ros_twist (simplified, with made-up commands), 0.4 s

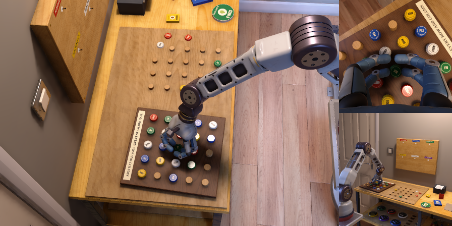R 948 157 52, 26 42 -87, 84 -54 0, 6, tips 18 -16 127, 18 6 125, -18 20 131, -18 -20 131. Base. Camera 821 720 1370, 11 -47 -88, -99 -11 -6

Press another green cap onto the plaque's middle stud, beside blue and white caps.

twist: {linear: {x: 0.001, y: 0.000, z: -0.021}, angular: {x: 0.00, y: 0.00, z: 0.00}}
gripper: {position: 0.020}
thumb: {thumb_x: 0.000, thumb_y: -0.003, thumb_z: 0.006}
index: {index_x: 0.000, index_y: 0.018, index_z: 0.008}
middle: {middle_x: 0.000, middle_y: 0.020, middle_z: 0.010}
ring: {ring_x: 0.000, ring_y: -0.017, ring_z: 0.008}
cmd_vel: {linear: {x: 0.000, y: 0.000}, angular: {z: 0.000}}
